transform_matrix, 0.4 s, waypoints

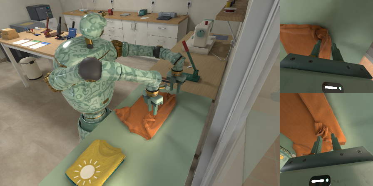R 545 -32 889, 1 0 -100, 92 -38 1, 30. L 581 216 886, 0 -1 -100, 98 -18 0, 35. Base. Camera 835 -614 1492, -43 68 -59, 86 51 -4
right matrix: 0.382 0.924 0.009 0.545 0.924 -0.382 0.000 -0.032 0.004 0.009 -1.000 0.889; gripper: 0.030
left matrix: 0.177 0.984 -0.003 0.581 0.984 -0.177 -0.008 0.216 -0.009 -0.002 -1.000 0.886; gripper: 0.035
base: 0.000 0.000 0.000

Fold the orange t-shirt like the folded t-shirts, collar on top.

right matrix: 0.586 0.810 0.007 0.549 0.810 -0.586 -0.002 -0.033 0.002 0.007 -1.000 0.872
left matrix: 0.278 0.961 -0.005 0.583 0.960 -0.278 -0.017 0.212 -0.017 0.000 -1.000 0.868; gripper: 0.029
